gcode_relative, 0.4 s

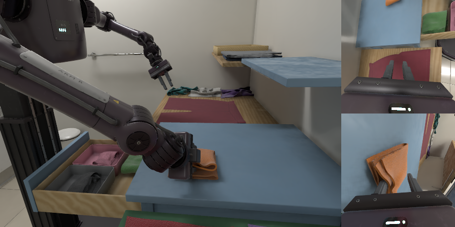R 553 -168 187, 25 79 -56, 0 58 82, 52. L 412 324 298, 45 -42 -79, -87 0 -50, 24. Base. Camera 574 -691 510, -14 93 -33, 99 14 -4

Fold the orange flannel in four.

T1 G91 G1 X-2.7 Y-3.6 Z5.2 A0.0 B0.0 C0.0 S52.3
